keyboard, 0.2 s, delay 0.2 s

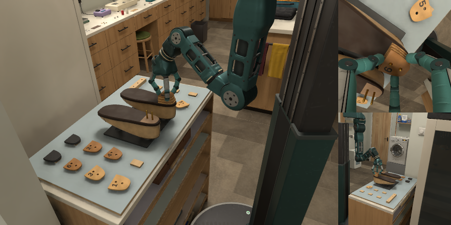R -37 520 891, 0 100 0, 91 0 -41, 46, tips 0 -31 151, 28 16 151, -27 16 152. Base. Camera 664, -3 57 82, 100 5 0

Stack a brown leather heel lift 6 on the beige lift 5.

> r2 z21 thumb 0 -11 1 index 10 6 1 middle -10 7 1
